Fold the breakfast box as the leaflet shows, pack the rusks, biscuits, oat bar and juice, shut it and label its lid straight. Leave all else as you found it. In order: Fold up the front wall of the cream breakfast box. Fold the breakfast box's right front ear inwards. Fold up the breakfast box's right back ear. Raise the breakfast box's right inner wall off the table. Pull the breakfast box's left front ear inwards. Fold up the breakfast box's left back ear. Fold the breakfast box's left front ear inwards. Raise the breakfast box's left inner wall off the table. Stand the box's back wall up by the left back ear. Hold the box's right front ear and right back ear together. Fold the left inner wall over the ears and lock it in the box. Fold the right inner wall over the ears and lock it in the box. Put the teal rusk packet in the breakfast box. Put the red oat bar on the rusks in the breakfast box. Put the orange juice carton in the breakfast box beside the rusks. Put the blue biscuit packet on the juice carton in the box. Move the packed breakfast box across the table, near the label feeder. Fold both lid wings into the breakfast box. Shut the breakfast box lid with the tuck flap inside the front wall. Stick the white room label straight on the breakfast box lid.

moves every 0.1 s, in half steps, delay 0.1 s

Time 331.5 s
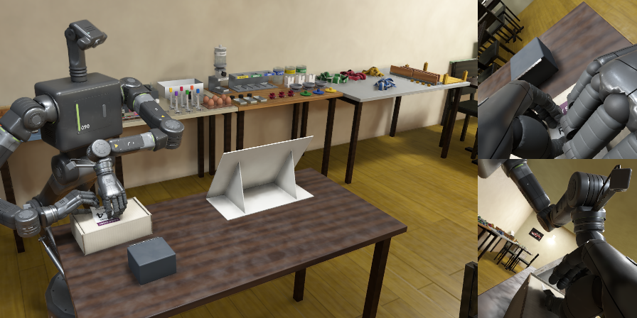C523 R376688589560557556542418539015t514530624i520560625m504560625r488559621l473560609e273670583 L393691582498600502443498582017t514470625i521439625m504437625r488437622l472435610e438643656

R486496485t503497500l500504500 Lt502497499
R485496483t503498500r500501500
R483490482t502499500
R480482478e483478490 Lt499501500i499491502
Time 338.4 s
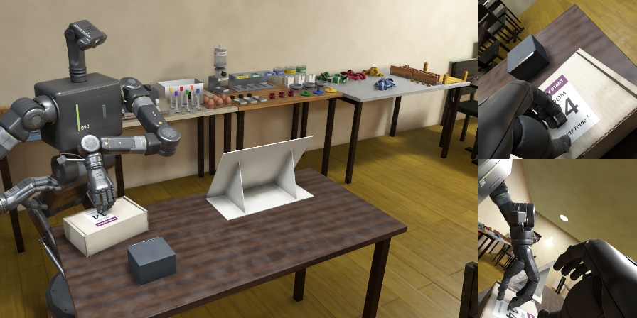C523 R354663561560557556542418539058t515510624i521583625m504584625r488584622l473586609e269665580 L381691592497600500443498582017t515469624i522437626m504437625r488437622l472435610e434651657

L500510500508500498500
L496510501512502489500i499499500
L496510501513502486500
L497512503503502487500e483504490
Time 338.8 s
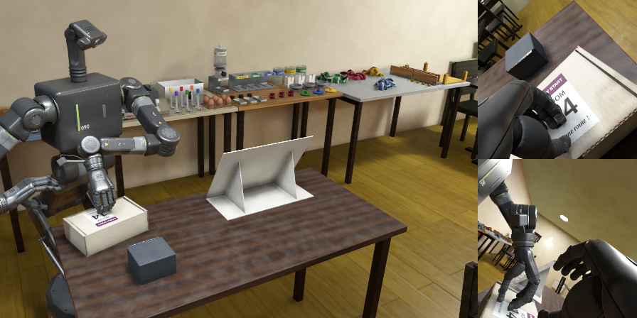C523 R353663561560557556542418539058t515510624i521583625m504584625r488584622l473586609e269665580 L381691591499600503443497582016t515469624i521438625m504438625r488437622l472435610e433651656

L500512508488500493500e496520507
L501510510483500496500i500498501
L500510508489500499500i501498501m500499500
L504498499500500500500
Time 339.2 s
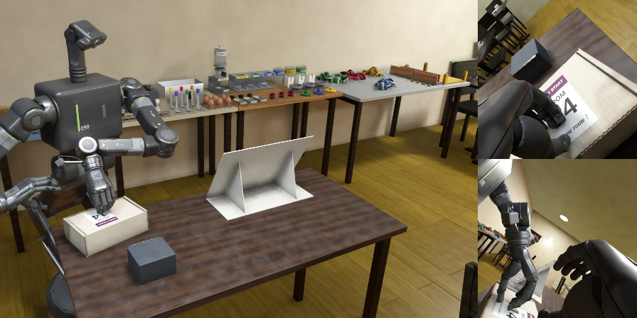C523 R353663561560557556542418539058t515510624i521583625m504584625r488584622l473586609e269665580 L381691592504600496443506582015t516467624i520437625m504437625r488437622l472435610e432653656

L508484492507500504500e502480491
L517478479508500506500t499503501i500501500e508472490
L525486469504500507500t499501500m500501500e509476494
L526506473502500508500
